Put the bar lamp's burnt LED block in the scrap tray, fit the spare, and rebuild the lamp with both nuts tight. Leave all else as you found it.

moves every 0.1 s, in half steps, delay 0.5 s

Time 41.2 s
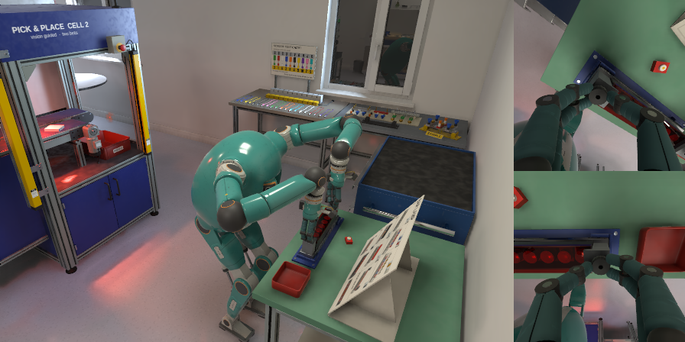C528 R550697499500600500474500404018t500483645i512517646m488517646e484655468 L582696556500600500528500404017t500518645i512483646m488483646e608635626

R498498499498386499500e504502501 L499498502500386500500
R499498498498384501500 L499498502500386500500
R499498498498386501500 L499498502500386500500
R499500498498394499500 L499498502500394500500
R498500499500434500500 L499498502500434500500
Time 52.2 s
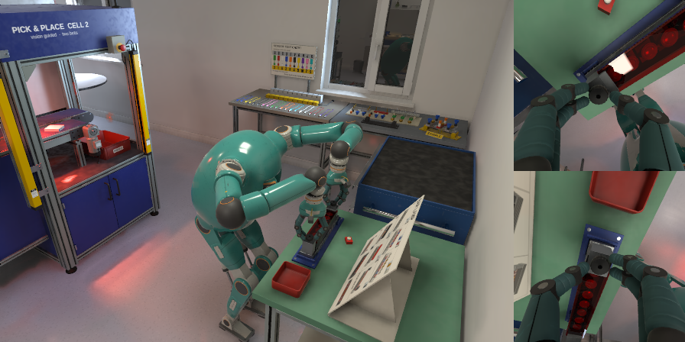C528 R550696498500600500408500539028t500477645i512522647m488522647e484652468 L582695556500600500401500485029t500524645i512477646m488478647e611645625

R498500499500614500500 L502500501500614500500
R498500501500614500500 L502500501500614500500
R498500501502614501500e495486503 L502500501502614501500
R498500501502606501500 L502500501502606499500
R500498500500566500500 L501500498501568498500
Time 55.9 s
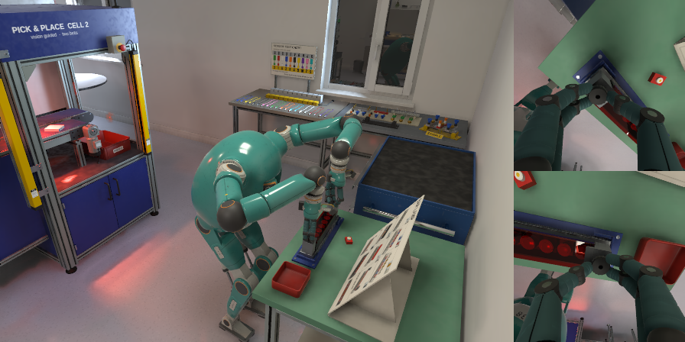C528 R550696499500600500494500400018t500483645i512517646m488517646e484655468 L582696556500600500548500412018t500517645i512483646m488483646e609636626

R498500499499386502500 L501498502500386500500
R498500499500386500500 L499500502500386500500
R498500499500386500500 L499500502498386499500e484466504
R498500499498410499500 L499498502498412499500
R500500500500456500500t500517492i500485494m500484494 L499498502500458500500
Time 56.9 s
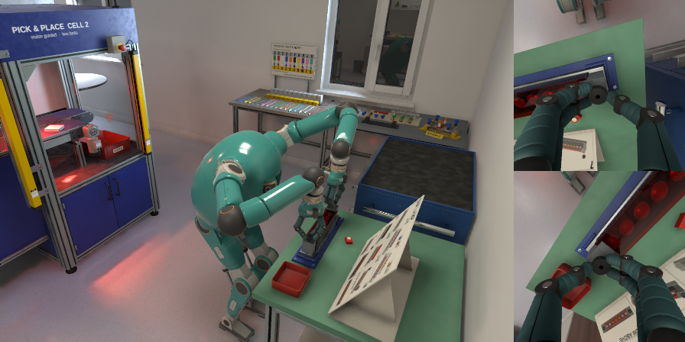C528 R549696498500600500596500527018t500483645i512517646m488518646e484659467 L582695556500600500568500573018t500517644i512482646m488483646e603623627

R498500501500522500500t500499500i500502500m500501500 L500500500500524500500t500501500i500499500m500499500
R499500502499544502500t500498500i500503500m500502500 L500500500500542500500t500502500i500498500m500498500
R499500502499570502500t500497500i500503500m500502500 L500500500500568500500t500502500i500498500m500497500
R500500500502594501500 L501500498500594500500
R500500500502608499500t500499500m500501499 L501500498500608500500m500498499
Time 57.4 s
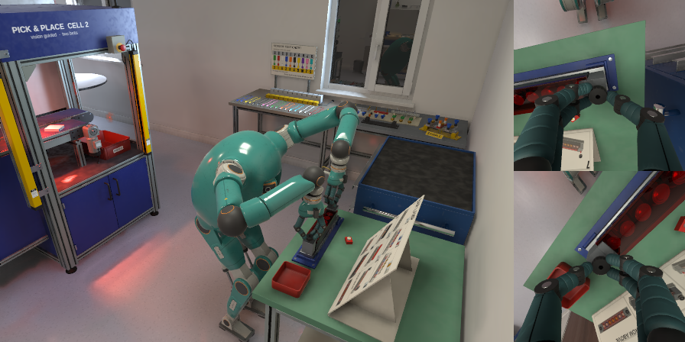C528 R549696498500600500597500524019t500482645i512518646m488519647e484659467 L582695556500600500570500571020t500518645i512481647m488482647e603623627

R499500502502614499500e494488500 L501500498501614498500
R501500502502614501500i500501500 L501500498501614498500t500501500i500499500m500499500
R502500501502614501500 L498500499500614500500t500502500e507518496
R502500501500614500500 L499500498500614500500
R502500501500614500500t500499501 L499500498501614498500
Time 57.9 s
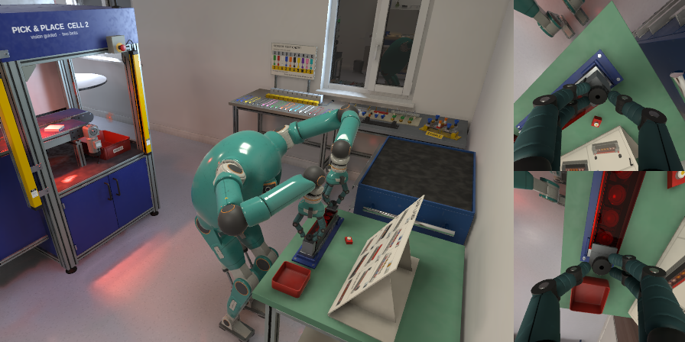C528 R549696499500600500590500456026t500479645i512521647m488522647e485658467 L583695556500600500600500510025t500521645i512479647m488479647e606629627

R502500501502614501500 L498502499501614498500t500501500
R502500499502614501500t500498500e495488503 L498500499500614500500
R502500499502616501500t500499500 L498500499502614501500
R502500499500614500500t500499500 L498500499500614500500
R501500498500614500500 L498500501500614500500
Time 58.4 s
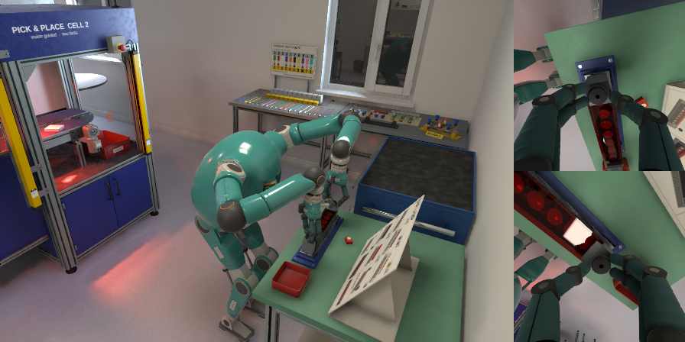C528 R550696499500600500505500400027t500478645i512522647m488522646e484655468 L582695556500600500557500418028t500523645i512478647m488478647e608635626

R501500498500614500500 L498500501501614498500e504514499
R501500498502616499500 L498500501501616498500
R501500498502614499500 L498500501500616500500
R501500498502614501500 L499502502500614500500
R501500498502614501500e497486503 L499500502500612500500
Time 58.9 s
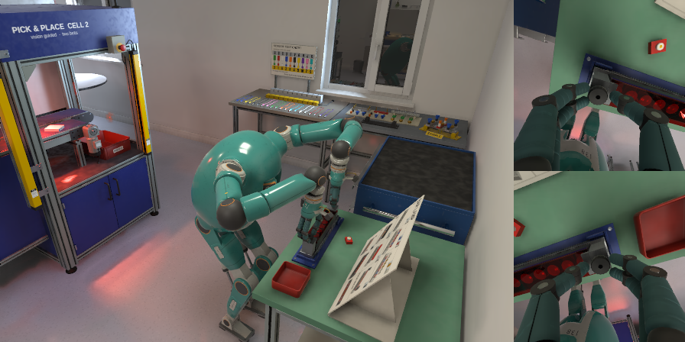C528 R550696499500600500416500447029t500477645i512522647m488522646e484653468 L582695556500600500456500410028t500523645i512478647m488478647e610641625

R499500498500614500500 L499500502501614498500e502510499
R496498499500614500500 L499500502501614498500
R498498499502614501500 L501498502500614500500
R498502499502614501500 L501502502502614501500
R501500498502614501500 L502502501502614501500
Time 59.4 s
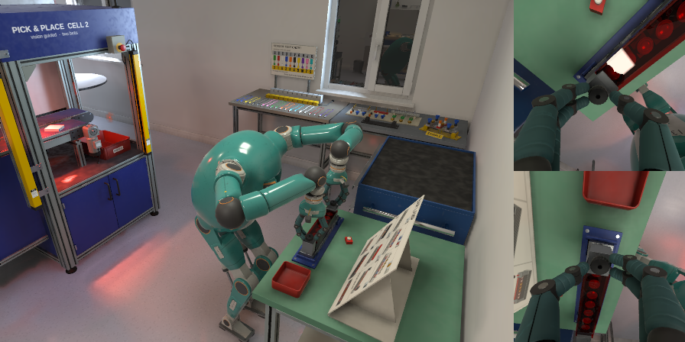C528 R550696498500600500412500548029t500477645i512522647m488522646e483651468 L582695556500600500400500495028t500523645i512478647m488478647e612646625

R498500499502614501500 L502500501500614500500
R498500499502614501500 L502500501500614500500e502510501
R498500501500614500500 L502500501501614498500
R498500501500588500500 L502500501501588498500
R500500500500544500500 L500502500500544500500
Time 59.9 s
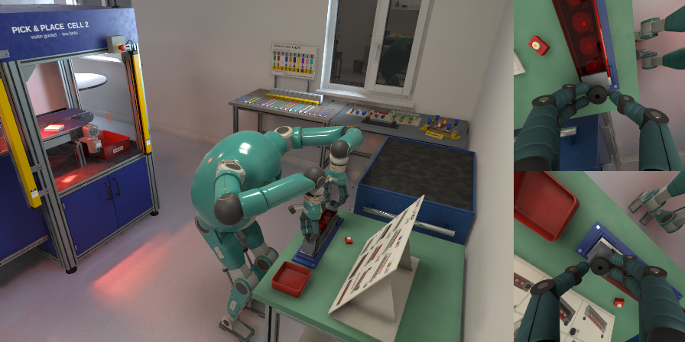C528 R550696498500600500500500600029t500477645i512522647m488522646e482649469 L582695557500600500447500585028t500523645i512478647m488478647e612650624

hold
hold
hold
hold
hold
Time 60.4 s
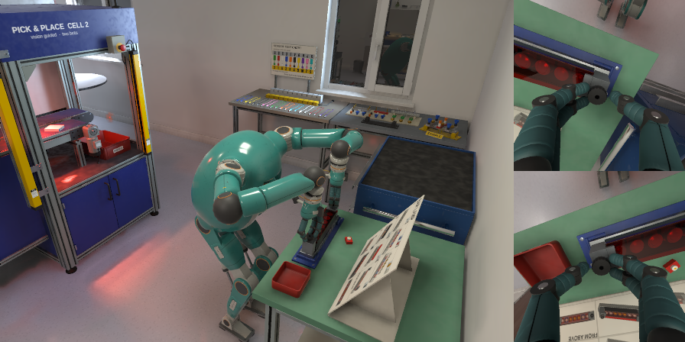C528 R549696498500600500574500568029t500477645i512522647m488522646e482648469 L582695557500600500527500596028t500523645i512478647m488478647e613653624

R500502500
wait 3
R500500500500494500500t500505500i500495500m500496500 L500498500500494500500t500496500i500506500m500505500
R500500500500484500500 L500500500500484500500
R500500500500466500500t500505500i500495500 L500500500500466500500t500496500i500506500m500505500
R500500500500446500500t500501500i500499500m500501500e498500499 L500500500500446500500t500496501i500500499m500500499
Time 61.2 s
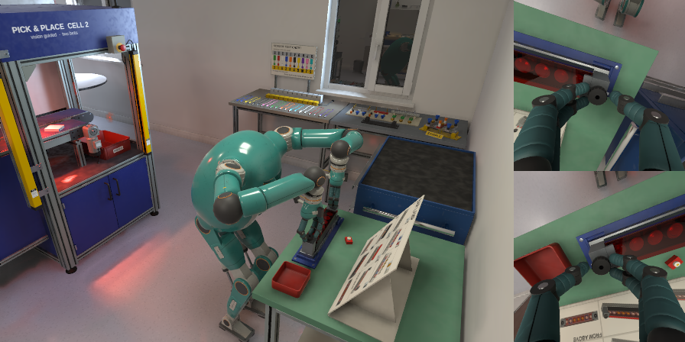C528 R549696498500600500574500567029t500477645i512522647m488522646e482648469 L582695557500600500527500596028t500523645i512478647m488478647e613653624

R500500500500420500500t500507497i500493497m500495498 L499500502500420500500t500494498i500506498m500506498
R502500499500398500500t500515493i500487495m500489496 L499500502500398500500t500486494i500512495m500512495
R502500499498388499500t500520491i500484494m500484495e502504501 L500500500500388500500t500481491i500518493m500518494e497484503
R502498501498386499500m500485495 L500500500500386500500i500518493m500517494
R501498502498386499500 L500498500498386499500m500517494
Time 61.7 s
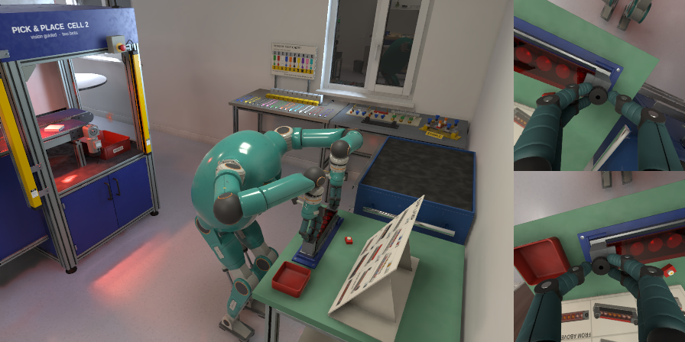C528 R549696498500600500555500584022t500481646i512519647m488520646e482648469 L582695557500600500503500600021t500520646i512482647m488481647e613652624

R501498502498386499500 L500498500498386501500t500482491m500516494e497476505
R501498502498386499500 L500498500499384502500t500481491
R501498504498386499500e504500501 L501498498500386500500
R501498504498384499500 L501498498500386500500
R499498504498384499500 L500498500498386499500
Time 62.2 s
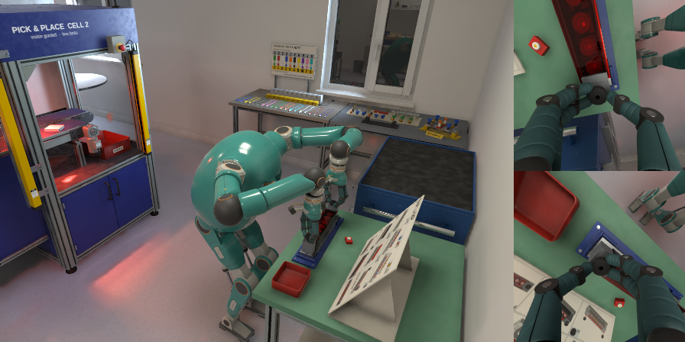C528 R550696498500600500459500591018t500483644i512517646m488518646e482650468 L582695557500600500417500556017t500518645i512483646m488483646e612649624

R499500504498386499500 L500498500498386499500e495476505
R499498504498386499500 L500498500499386502500
R499498504498386501500 L502498501499384502500
R497500503498386501500 L502500499500386500500
R497498503500384500500 L502498501500386500500t500483492i500515495m500514495e493478502
